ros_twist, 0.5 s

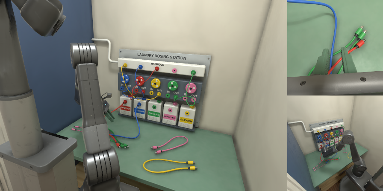R 464 189 150, 21 -53 -82, -93 -37 0, 23. Base. Camera -345 -300 663, 89 31 -35, 34 -94 4

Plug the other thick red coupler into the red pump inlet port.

twist: {linear: {x: -0.084, y: -0.084, z: -0.117}, angular: {x: -0.12, y: -0.01, z: -1.51}}
gripper: {position: 0.023}
cmd_vel: {linear: {x: 0.000, y: 0.000}, angular: {z: 0.000}}
